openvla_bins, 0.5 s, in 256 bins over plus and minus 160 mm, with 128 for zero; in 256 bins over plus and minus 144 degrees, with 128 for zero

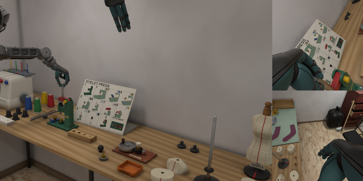R -52 -256 1065, 19 73 66, 34 58 -74, 96, tips 15 -12 123, 21 106 124, 4 106 125, -13 107 122. L -462 -36 1838, -5 96 28, -95 4 -30, 7, tips 15 -35 125, 24 -58 125, 6 -57 125, -10 -42 56. Base. Camera 784, 3 -96 -28

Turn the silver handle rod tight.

128 128 128 128 128 128 255 128 128 128 128 128 128 128 128 128 128 128 128 128 129 128 126 177 142 0 128 128 128 128 128 128 128 128 128 128 128 128 128 128 128
